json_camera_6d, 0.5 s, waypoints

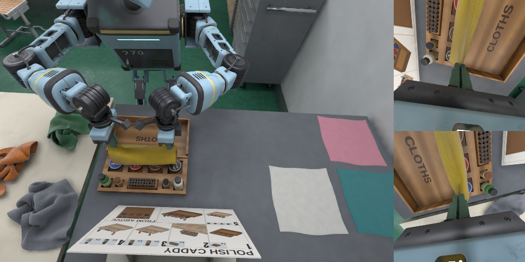R -297 44 704, -4 62 79, -3 79 -62, 2. L -98 51 710, -4 62 79, 2 -79 62, 2. Base. Camera 770, 4 -54 -84
{"right": {"position": [-0.297, 0.044, 0.704], "rotation": [0.999, 0.051, 0.016, -0.031, 0.785, -0.618], "gripper": 0.002}, "left": {"position": [-0.098, 0.051, 0.710], "rotation": [-0.999, -0.043, -0.022, 0.020, -0.787, 0.616], "gripper": 0.002}, "base": [0.000, 0.000, 0.000]}

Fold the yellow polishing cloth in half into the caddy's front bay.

{"right": {"position": [-0.297, 0.030, 0.744], "rotation": [0.998, 0.052, 0.019, -0.024, 0.711, -0.703], "gripper": 0.000}, "left": {"position": [-0.099, 0.039, 0.750], "rotation": [-0.999, -0.043, -0.023, 0.015, -0.715, 0.699], "gripper": 0.000}, "base": [0.000, 0.000, 0.000]}
